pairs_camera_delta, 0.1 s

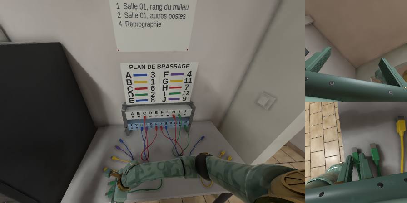R -196 438 488, -59 71 38, -9 -53 84, 16. L -390 182 22, 13 -87 -47, 78 39 -50, 110. Base. Head -25 32. Camera 1467, 0 -85 -53

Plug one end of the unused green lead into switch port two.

R: position x=+1 y=+0 z=+0 grip=-16 | L: position x=+0 y=+0 z=+0 | base forward=+0 left=+0 turn_left=+0.0
